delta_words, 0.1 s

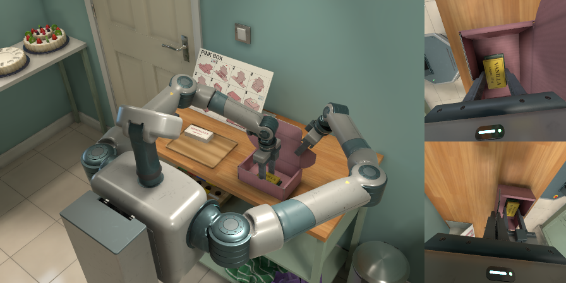R 278 1146 1285, -37 88 28, -62 -1 -79, 3. L 157 1266 1274, 3 100 4, 61 -5 79, 54. Base. Camera 1301, -3 64 77, 100 5 0

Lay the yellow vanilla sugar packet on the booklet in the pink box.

R right 0 close 3 L down 7 tipaway 0 close 3 B500500500
